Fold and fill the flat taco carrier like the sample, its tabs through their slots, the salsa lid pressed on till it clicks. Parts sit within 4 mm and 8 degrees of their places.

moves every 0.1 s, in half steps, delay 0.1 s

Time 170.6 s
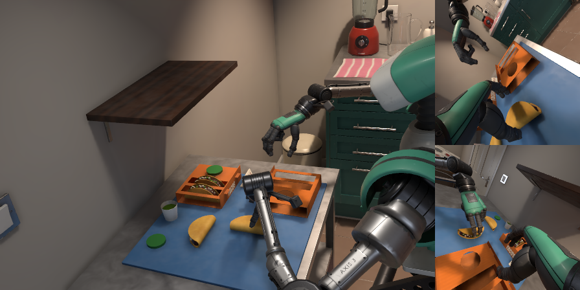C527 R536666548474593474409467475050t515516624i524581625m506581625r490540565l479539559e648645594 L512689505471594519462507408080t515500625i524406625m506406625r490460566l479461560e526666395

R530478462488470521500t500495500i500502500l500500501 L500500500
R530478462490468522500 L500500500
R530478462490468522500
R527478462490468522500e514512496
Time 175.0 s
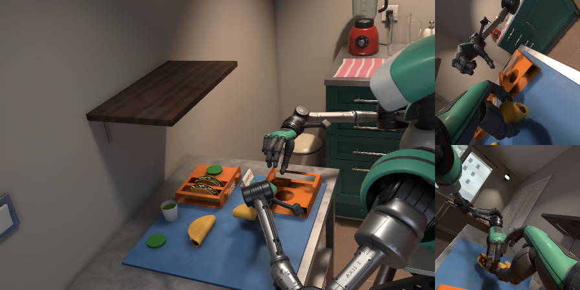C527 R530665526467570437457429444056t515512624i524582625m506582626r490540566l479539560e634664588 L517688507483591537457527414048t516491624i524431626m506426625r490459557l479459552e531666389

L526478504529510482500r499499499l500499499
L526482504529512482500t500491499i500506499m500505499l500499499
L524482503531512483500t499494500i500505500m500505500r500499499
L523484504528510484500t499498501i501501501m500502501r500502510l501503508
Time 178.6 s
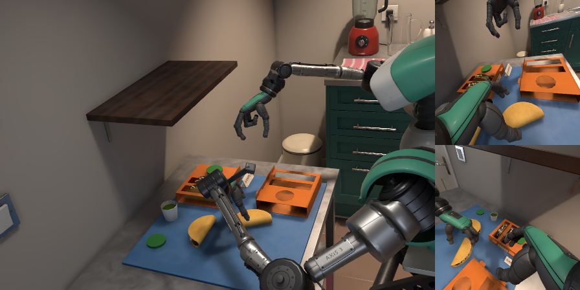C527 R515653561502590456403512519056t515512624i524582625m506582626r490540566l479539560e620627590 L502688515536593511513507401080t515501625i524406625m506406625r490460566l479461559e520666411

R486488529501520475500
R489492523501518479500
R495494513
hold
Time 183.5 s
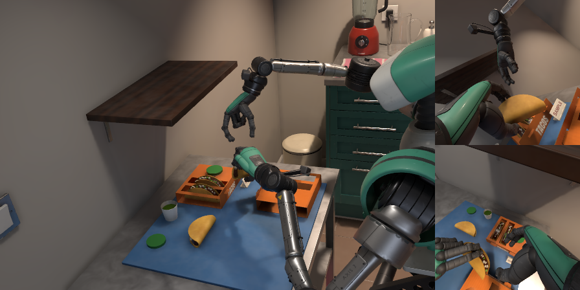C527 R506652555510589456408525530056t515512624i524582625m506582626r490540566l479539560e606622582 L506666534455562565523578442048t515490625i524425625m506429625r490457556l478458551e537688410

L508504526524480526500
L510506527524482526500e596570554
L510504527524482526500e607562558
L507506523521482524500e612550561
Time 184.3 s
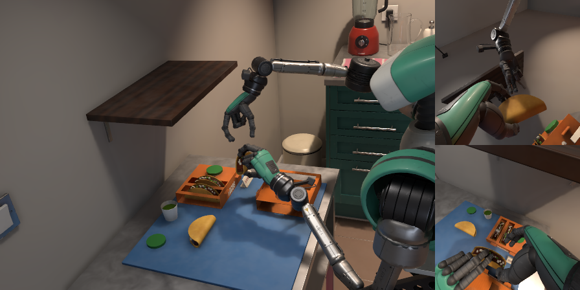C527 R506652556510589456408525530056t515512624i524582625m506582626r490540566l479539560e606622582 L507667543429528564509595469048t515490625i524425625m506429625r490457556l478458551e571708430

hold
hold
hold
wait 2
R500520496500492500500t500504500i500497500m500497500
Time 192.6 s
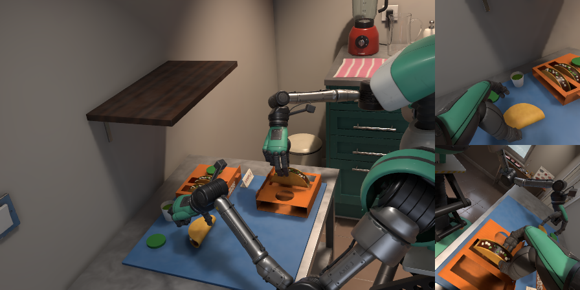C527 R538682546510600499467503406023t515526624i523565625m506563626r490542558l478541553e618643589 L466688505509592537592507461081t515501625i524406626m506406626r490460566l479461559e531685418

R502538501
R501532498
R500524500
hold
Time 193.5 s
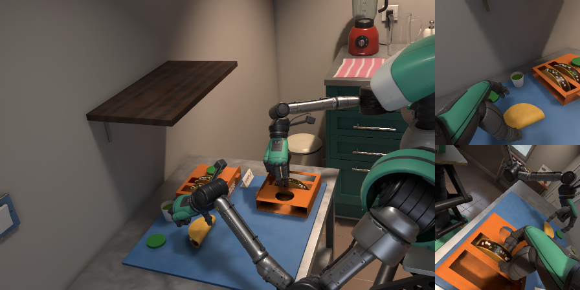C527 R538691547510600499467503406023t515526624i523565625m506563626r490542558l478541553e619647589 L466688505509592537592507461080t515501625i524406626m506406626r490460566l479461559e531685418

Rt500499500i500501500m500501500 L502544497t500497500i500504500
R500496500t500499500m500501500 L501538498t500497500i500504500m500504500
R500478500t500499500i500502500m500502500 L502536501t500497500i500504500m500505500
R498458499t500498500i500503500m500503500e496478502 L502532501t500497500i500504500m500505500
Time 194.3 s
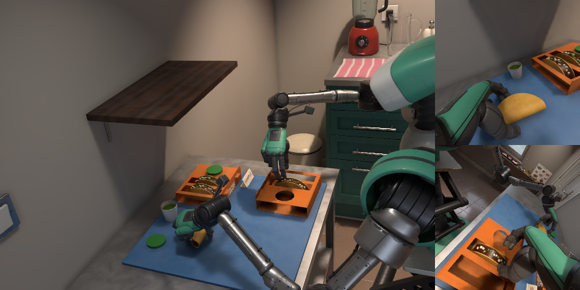C527 R536680548512599498459503409048t515515624i524578625m506578625r491541561l479539555e618643589 L467700504509592537592507461061t515493625i524417626m506418626r490460566l479461559e536689416

R481476517495538492500r499501503l500500502 L500500500t500497500i500505500m500506500
R480474518495538492500r500500502l500500502 Lt500497500i500505500m500506500
R480474518495538492500r500500502 Lt500497500i500505500m500506500
R478474517495538492500l500500502 Lt500496500i500502500m500506500
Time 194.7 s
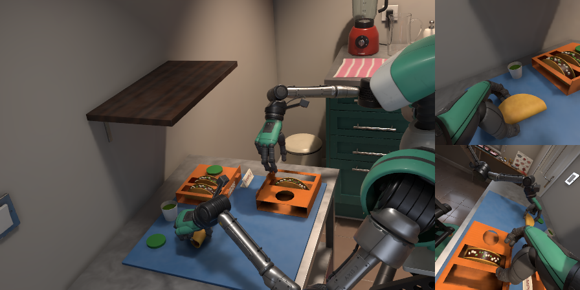C527 R532675551516598491437503423056t515512624i524582625m506582625r490541564l479539558e618641589 L467700504509592537592507461052t515490625i524422626m506426626r490460566l479461559e536689416

R481476517496538491500r500500502e503480502 Lt500501500i500499500m500506500
R481474517496536491500r500499501 Lt500498500i500502500m500502499
R481474517495536492500 Lt500492499i499505499m500503498r500500498l500500498
R480476518495536492500 Lt500489499r500500497
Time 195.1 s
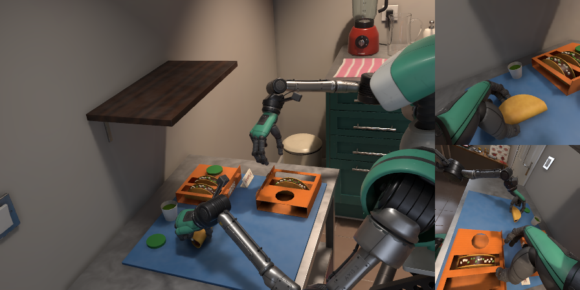C527 R528670554519597483419506441056t515512624i524582625m506582625r490540566l478539559e618637589 L467700504509592537592507461050t515491625i524424626m506428626r490460565l479461559e536689416

R480476518495538492500 Lt500489499i500505499m500505498r500500497l501500497
R481474517495538492500 Lr500500497
R481474517495538492500 Li500506500r500500497l501499498
R483474518495536492500 Lm500505499r500500497l500499498
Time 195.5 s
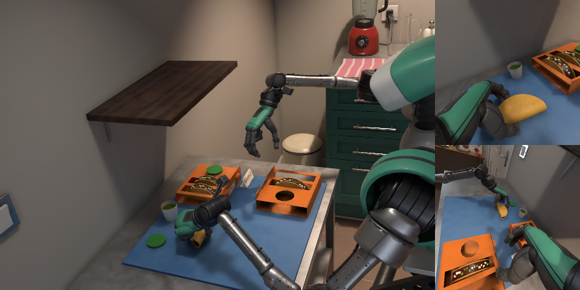C527 R524666557519595476408508462056t515512624i524582625m506582625r490540566l478539559e618635589 L467700504509592537592507461048t515489624i524424625m506428625r490460562l479461556e536689416

R483474518495536492500e498476499
R483476518496536491500 Li499505499r500499497l500500498
R481476517496538491500
R481476517496538491500 Lr500499498l500499498
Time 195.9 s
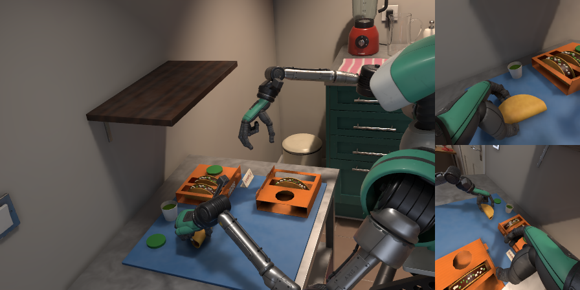C527 R520660560517593467402515489056t515512624i524582625m506582625r490540566l478539559e617630589 L467700504509592537592507461048t515489624i524425625m506428625r490459558l478460553e536689416

R483474518495538492500
R483474518495536492500
R482474515495536492500 Lt501491500r500499499l500499499
R482476515497536494500
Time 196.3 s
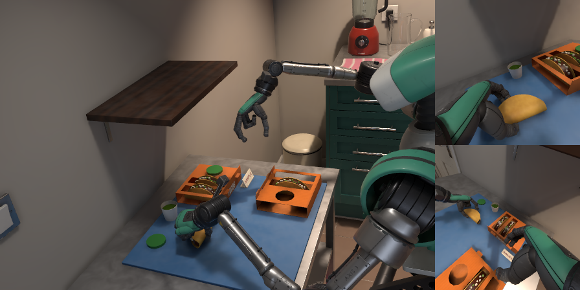C527 R516655564513591460403520514056t515512624i524582625m506582625r490540566l478539559e615627588 L467700504509592537592507461048t515489624i524425625m506429625r490458557l478458552e536689416

R485478514497532494500
R488482512497526494500
hold
R499496502501506498500
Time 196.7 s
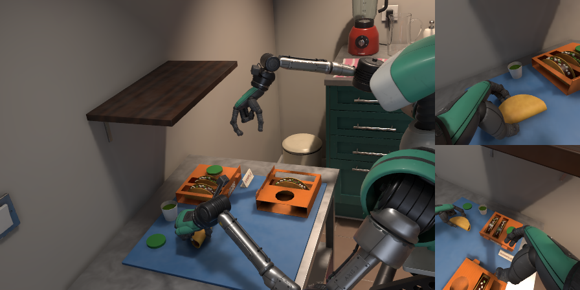C527 R513652566509589456408525531056t515512624i524582625m506582625r490540566l478539559e613624586 L467700504509592537592507461048t515489625i524425625m506429625r490458556l478458551e536689416

hold
R500498500500500500500
R500500500
hold
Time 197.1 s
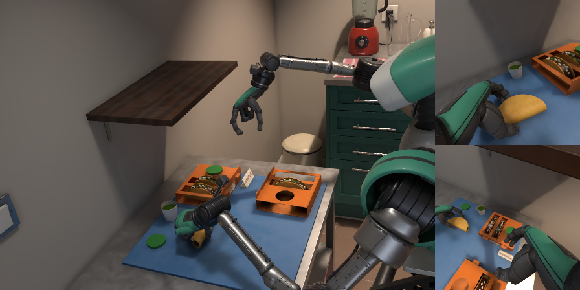C527 R513652566509589456408525532056t515512624i524582625m506582625r490540566l478539559e613624586 L467700504509592537592507461048t515489625i524425625m506429625r490458556l478458551e536689416

R493500489 L502482501
R478498466e479490488 L502454501
R467498450e467486481 L509426508500502507500
R463498448 L521412515503504518500
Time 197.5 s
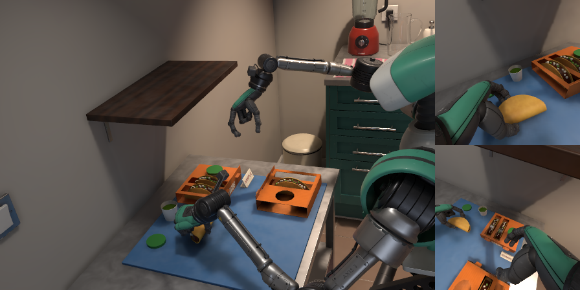C527 R510652562510589456408525531056t515512624i524582625m506582625r490540566l478539559e611624585 L467694505508592537592507461048t515489625i524425625m506429625r490458556l478458551e534688416

R473500463 L535404527507504527500
R488500481 L544402535509504533500
L550412541509506536500
L552432542509506536500
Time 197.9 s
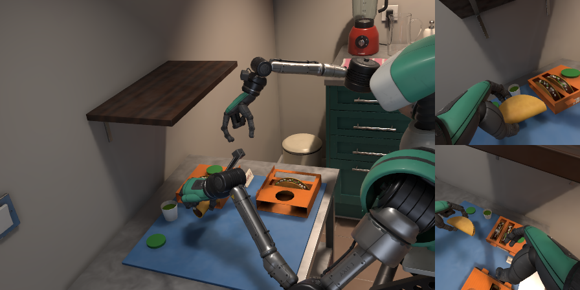C527 R505652555510589456408525531056t515512624i524582625m506582625r490540566l478539559e606622582 L473675511491591541587527459048t515489625i524425625m506429625r490458556l478458551e532686418

L547456539511506537500
L544474535510506538500
L541486533510506538500
L542492534510506538500
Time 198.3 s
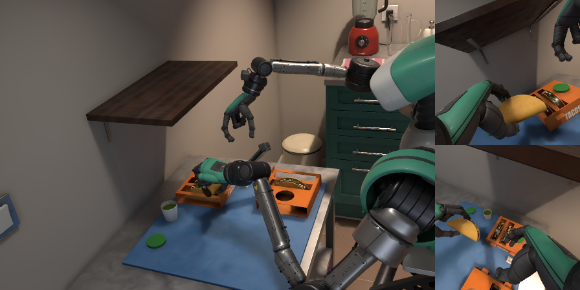C527 R506652555509589456408525531056t515512624i524582625m506582625r490540566l478539559e606622582 L481667519470583547575551459048t515489625i524425625m506429625r490458556l478458551e535688419

L543498537510506538500
L544502535510506538500e534526497
L542504534511504537500e536526498
L541504533510504538500
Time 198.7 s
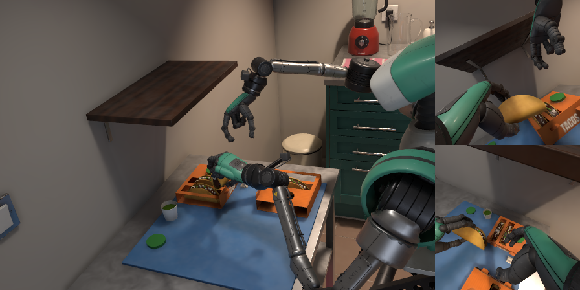C527 R506652555509589456408525531056t515512624i524582625m506582625r490540566l478539559e606622582 L490666527449567555555574461048t515489625i524425625m506429625r490458556l478458551e543695418

L541504536510506538500
L545506538510506538500t502490499r499499499
L547506542510506538500
L547506542510506538500
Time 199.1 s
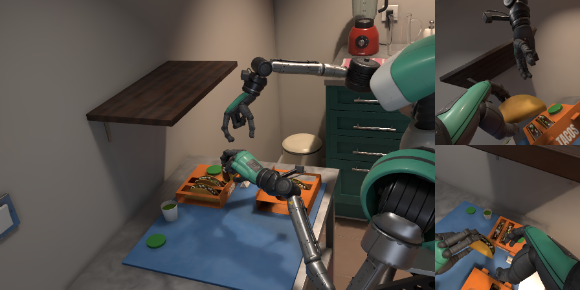C527 R506652555509589456408525531056t515512624i524582625m506582625r490540566l478539559e606622582 L497666534437550560535587464048t515489625i524425625m506429625r490457556l478458551e550699420

L545504538509506536500
L541504533509504533500e562524529
L530504524505504526500e543514521
L513502513e520506509
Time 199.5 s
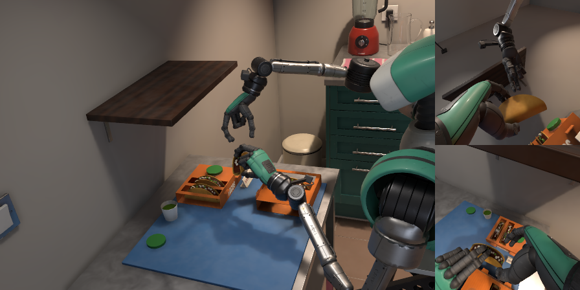C527 R506652555509589456408525531056t515512624i524582625m506582625r490540566l478539559e606622582 L505666542430530564511594469048t516489624i524425625m506429625r489457556l478458551e563705426

R500498500 L501498503e505500503
hold
hold
Lt500491500i500504500m499503500
hold
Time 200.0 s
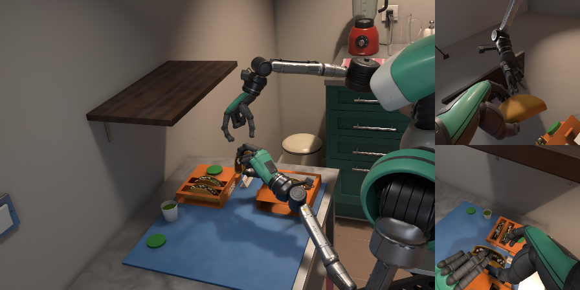C527 R506652555509589456408525531056t515512624i524582625m506582625r490540566l478539559e606622582 L506666543429527565508595469048t516489624i524425625m506429625r489457556l478458551e565706427

R501502498500498500500t500503500i500497500m500498500
R499518495502490501500t500505500i500495500m500495500
R497534489502482501500i500495500
R497542485502484501500t500504500i500495500m500495500 Lt500490499i500504499
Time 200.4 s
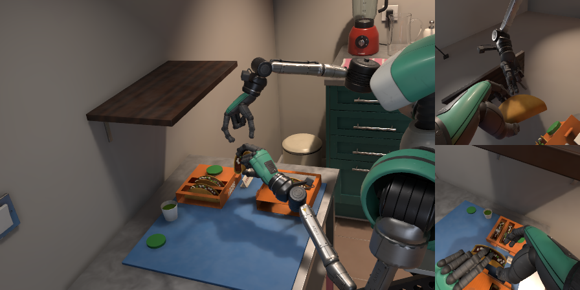C527 R506653555510590457408525529051t515514624i524579625m506580625r490540566l478539559e606623582 L506666543429527565508595469048t515490625i524425626m506429626r489457556l478458551e565706427

R500538484t500504500i500495500m500495500
R505534484500496500500t500504500i500495500m500495500
R505530487t499504500i500496500m500495500
R503520490t499504500i500496500m500495500
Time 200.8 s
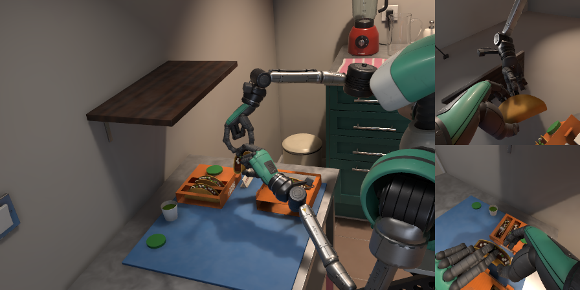C527 R506662552514590458405524522038t516519625i524572625m506573625r490540566l478539559e605628583 L506666543429527565508595469048t515489624i524425625m506429626r489457556l478458551e565706427

Rt500504500i500496500m500495500
Rt500505500i500496500m500495500
Rt500505500i500496500m500495500
Rt500505500i500496500m500495500
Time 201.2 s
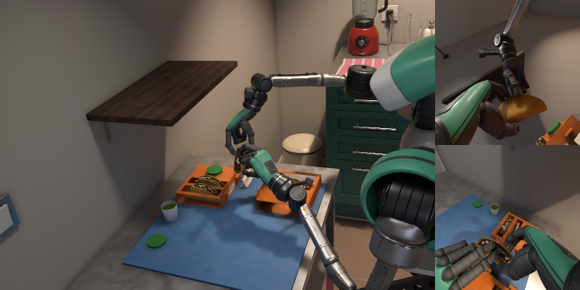C527 R506664551514590458405524522029t515524625i524568625m506567625r490540566l478539559e606628583 L506666543429527565508595469048t515489624i524425625m506429626r489457556l478458551e565706427

Rt500501500i500499500m499500500
Rt500505498i500498499m500499499
Rt501509498i499497499m500497499r500500497l501500497
Rt501508498m500497499
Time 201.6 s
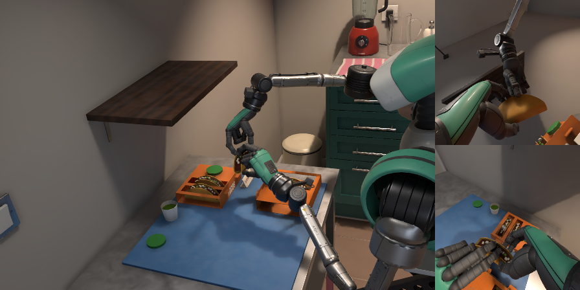C527 R506664551514590458405524522025t515526624i524567625m506565625r490540566l478539559e606628583 L506666543429527565508595469048t515489624i524425625m506429626r489457556l478458551e565706427

Rm500496499r500500497
Rr500500497l501500498
Rt500507499l500500498
Ri500496499r500500497l500500498
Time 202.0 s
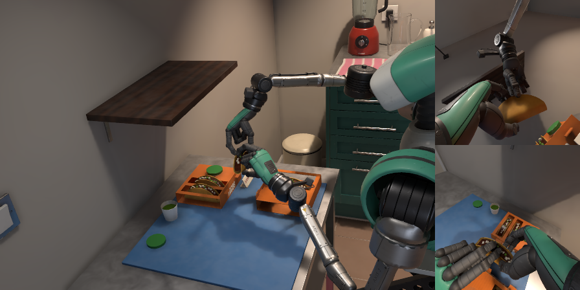C527 R506664551514590458405524522025t515526624i523567625m506565625r490540561l479539555e606628583 L506666543429527565508595469048t515489624i524425625m506429626r489457556l478458551e565706427

hold
Rr500501498l500501498
Le482496492
Le449484480
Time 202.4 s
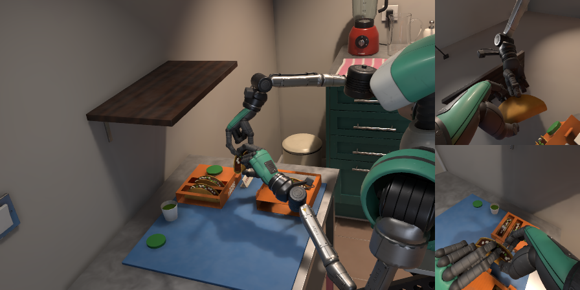C527 R506664551514590458405524522025t515526625i524567625m506565625r491540559l479539554e606628583 L506666543429527565508595469048t515489624i524425625m506429626r489457556l478458551e565706427

Rr499501499l500501499 L500498500e422472471
Le413462470
L500498500e415454475
L500496500502500501500e419450480
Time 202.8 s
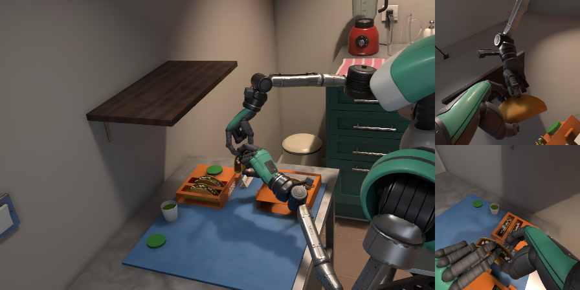C527 R506664551514590458405524522025t515526625i524567625m506565625r490541558l478541552e606628583 L506666543429527565508595469048t515489624i524425625m506429626r489457556l478458551e553701422

Le423446485
Lt502491499m501504498e432448490
L498498499
Le485484498
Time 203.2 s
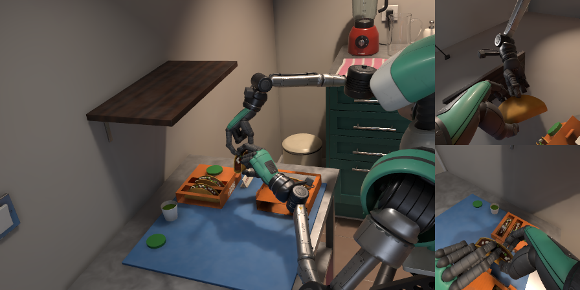C527 R506664551514590458405524522025t515526625i524566625m506565625r490541558l478541552e606628583 L506666543429526565507595470048t514490624i524425625m506429626r489457556l478458551e537691419

hold
hold
hold
Lt501492500i499503500m499503500
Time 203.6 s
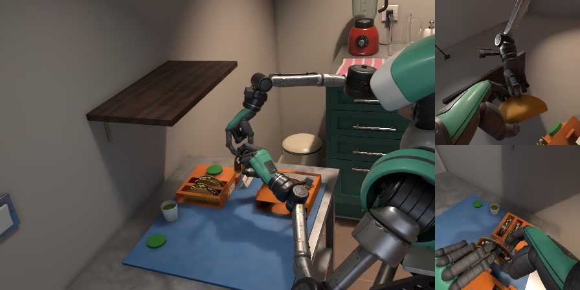C527 R506664551514590458405524522025t515526625i524567625m506565625r490541558l478541552e606628583 L506666543429527565507595469048t515490624i524425625m507429625r489457556l478458551e535689419

Lt501497500i500501500m500501500
Lt500501500i500499500m501500500
Lt500501500m500499500
Lt500501500i500498500m500498500
Lt500501500i500497500m500497500
Lt500504500i500495500m500495500r500500501
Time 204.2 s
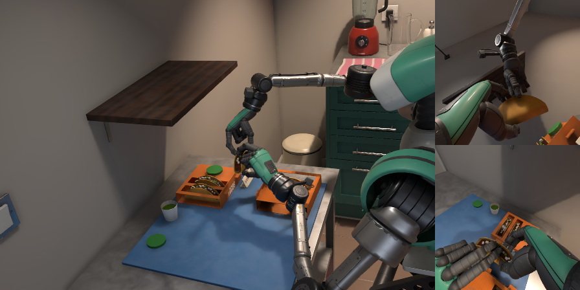C527 R506664551514590458405524522024t515527625i524566625m506565625r490541558l478541552e606628583 L506666543429526565507595469052t515493624i524424625m507428626r489457556l478458551e535689419

Lt500509500i500489500m500485500r500501502l500500503
Lt500512500i500485500m500481500r500502506l501502505
Lt500511500i499485500m500482499r500501504l501503506
Rt502507498r500501499 Lt500504500r501503504l501502504
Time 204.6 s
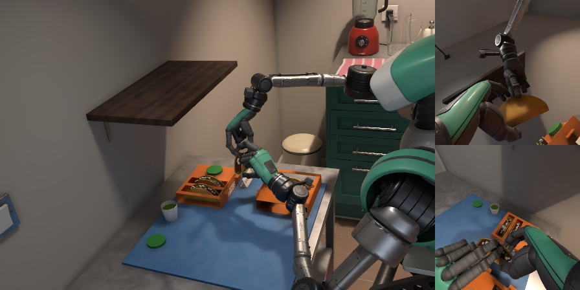C527 R506664551514590458405524522024t515527625i524566625m506565625r490541558l478541552e606628583 L506666543429526565507595470075t515502624i524412626m507413626r490458559l478459554e535689419

Lt500499500r501502503
Lt500497500r500501503l500500502
hold
L501498498
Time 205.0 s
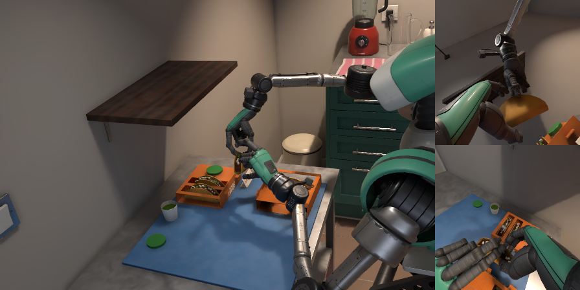C527 R506664551514590458405524522024t516527624i524567625m506565625r490542557l478541552e606628583 L506666543429526565507595470087t515504624i524403626m507403625r490461564l478461559e535689419

L515494486r500499501l501500501
L533488468r500499501
R500498507501496503500 L533486459499498495500r500499501
R501500514501488505500 L518488462496494486500r500500501
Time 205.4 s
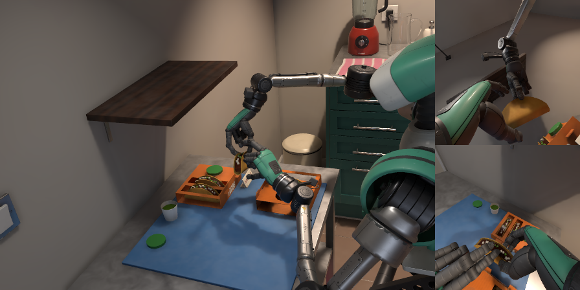C527 R506664551514590458405524521024t516527624i524567625m506565625r490542557l478541552e606628583 L510664539429527565508595469087t515504624i524403626m507403625r490460565l479461560e536689416

R510500515503476506500t500506499 L485496475495490476500
R524500510504468509500 L453506489496488467500e487490506
R538498506504462509500 L434510498496488463500
R545500506503462511500e533508519 L428510500495488462500
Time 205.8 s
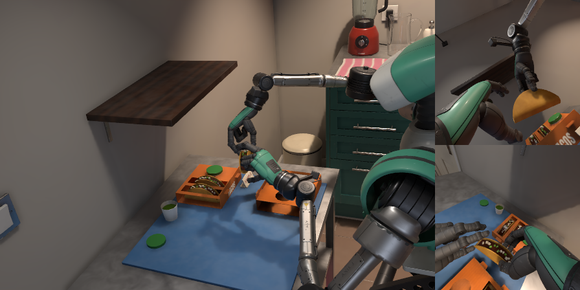C527 R510664554516592463402518502024t515526624i524566625m506564625r490542557l478541552e609631585 L504666534432544559530590468087t515504624i523403626m507403625r490460566l479461560e535687414

R544498505503460511500 L430510501494488464500
R537498503503462511500 L431510499494488464500
R533498503504462509500 L429512498493486461500
R533500503504462509500 L427512499493486461500
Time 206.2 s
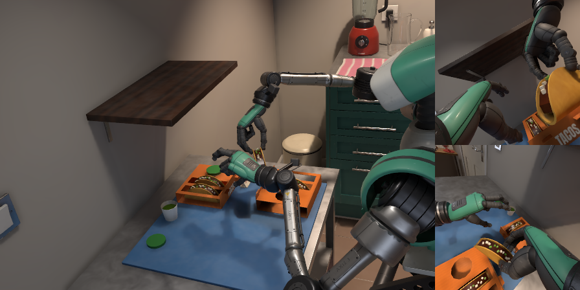C527 R517664555517594469403511479024t515526624i524566625m506564625r490542557l478541552e614632587 L491668534440560552552579468087t515504624i523403626m507403625r490460566l479461560e532686418

R535498504503460511500 L428512500495488462500
R537500503503460511500 L428512500494488464500e477476531
R537500503503462511500 L428512500494488464500e475472534
R536502502504462509500 L428512500494486464500e478472538
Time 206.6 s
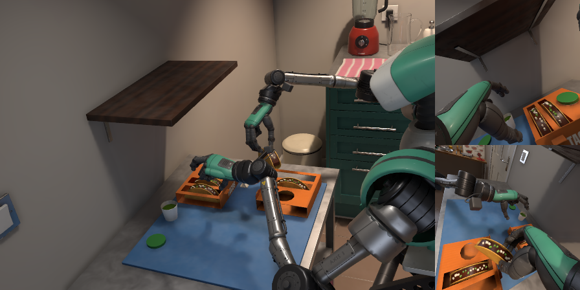C527 R524664556517596477412504453024t515526624i524566625m506564625r490542557l478541552e617635589 L477672533454577545573561470087t515504624i523403626m507403625r490460566l479461560e528682424

R533504503504462509500 L427514499495486462500
R533506503504460509500 L427514499495488462500
R537514503504460509500 L427514499495488462500
R542522504503462511500 L428514500494486464500
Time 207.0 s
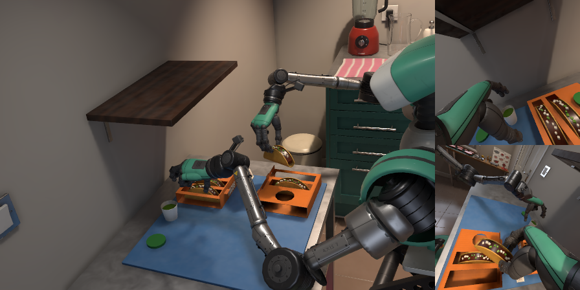C527 R532666558515598485430500429024t515526624i524566625m506564625r490542557l478541552e621638590 L461676533476590537591535476087t515504624i523403626m507403625r490460566l479461560e523675434

R545532503503462511500e525514508 L428514500494486464500
R545540506504462509500e526514506 L428514500494488464500
R539542504502464508500 L436512499496490467500
R533538503502468508500 L445510498496490475500
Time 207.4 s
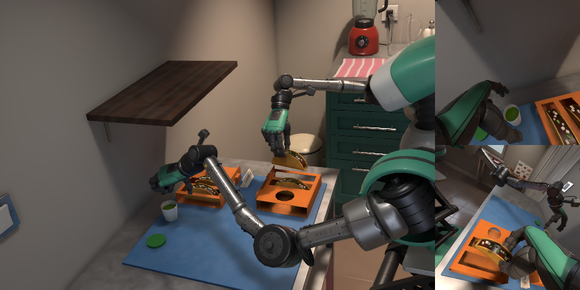C527 R541673559511599490451497413024t515526624i524566625m506564625r490542557l478541552e626642592 L448679533497595532598509483087t515504624i523403626m507403625r490460566l479461560e520665446

R522526502501478505500 L466508499497492485500
R509510501
hold
hold
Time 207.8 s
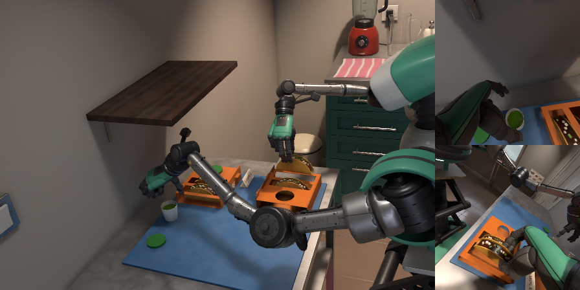C527 R543677559509599492460496408024t515526624i524566625m506564625r490542557l478541552e627643592 L443680533503595531599502486087t515504624i523403626m507403625r490460566l479461560e519660451

L499500497500500500500
hold
hold
R500510496509490501500
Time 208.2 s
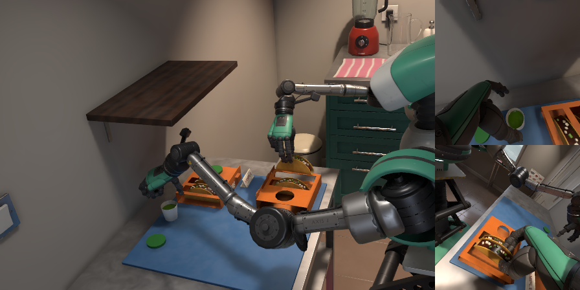C527 R543677559509599492460496409024t515526624i524566625m506564625r490542557l478541552e627643592 L443680532503595531599502486087t515504624i523403626m507403625r490460566l479461560e519660450

R500524493515482502500t499507498m500496498
R500536493512484503500
R499542497
R500542500
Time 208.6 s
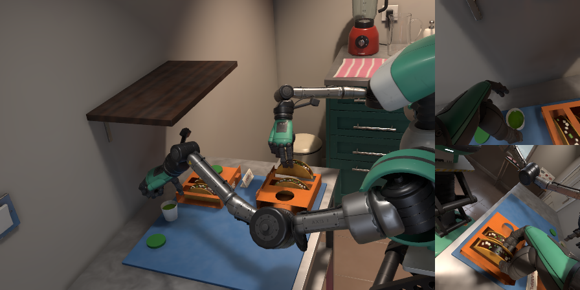C527 R543682559509600500468502405024t514526624i524566625m507564625r490542557l478541552e625644591 L443680532502595531599502486087t515504624i523403626m507403625r490460566l479461560e519660450

R502540501501500498500 L502498501
R500532500
R501524498
R501512498
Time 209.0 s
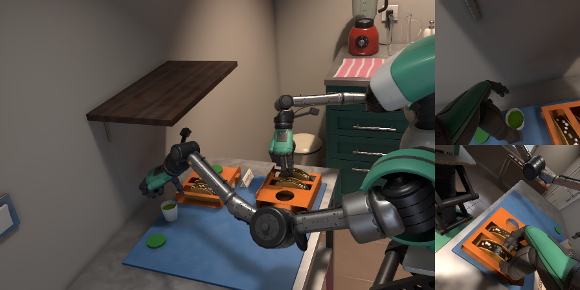C527 R543690559509600500468503405024t514526624i524566625m507564625r490542557l478541552e625647591 L443680532502595531599502486087t515504624i523403626m507403625r490460566l479461560e519660450

hold
Rt501507499i500498500
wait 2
Lm499501500
Lt500502500i498497500m499512499
Lt500505499i495494499m498540483
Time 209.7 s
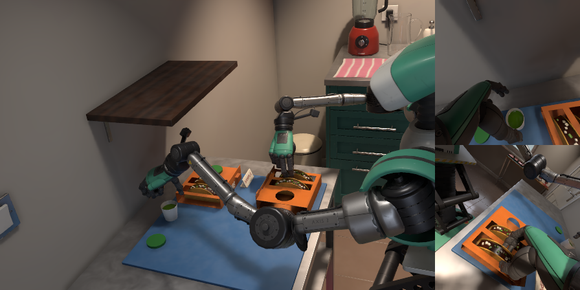C527 R543691559509600500468503405024t514526624i524566625m507564625r490542557l478541552e626648591 L443680532502595531599502486087t515504624i523403626m507403625r490460566l479461560e519660450

Lt500507499i493494498m499547464
Lt500506499i494496499m501535454
Li497497499
hold
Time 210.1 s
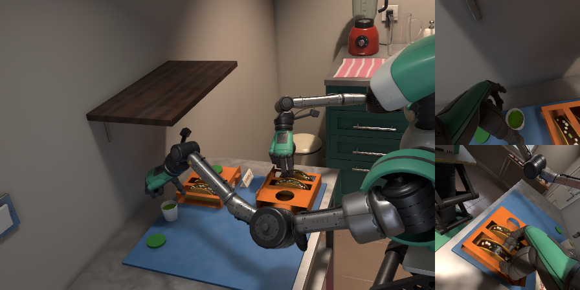C527 R543691559509600500468503405024t514526624i524566625m507564625r490542557l478541552e626648591 L443680532502595531599502486072t515511623i516395624m505453589r490460566l479461560e519660450

hold
Rt502507499 Lm500500499
hold
Rt501504500i500499500m500498500 L503508499t500496501i499511502
Rt499500500i499500500m500499500 L504524498
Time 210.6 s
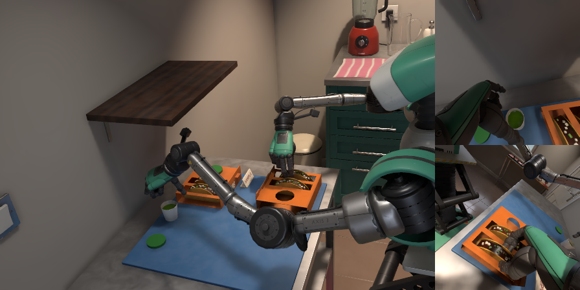C527 R543691559509600500468503405024t515526624i524566625m507564625r490542557l478541552e625648591 L443680532502595531599502486072t515512623i516395624m506457575r490460566l479461560e519660450

Rt500499500i500501500m500501500 L504538498t500496501i500509501
Rt500499500i500502500m500502500 L504540498t500493500i500505500
R500488500t500498500i500503500m500503500e501488503 L503538499t500494500i500504500
R500466500t500498500i500503500m500503500 L501534498t500495500i500505500
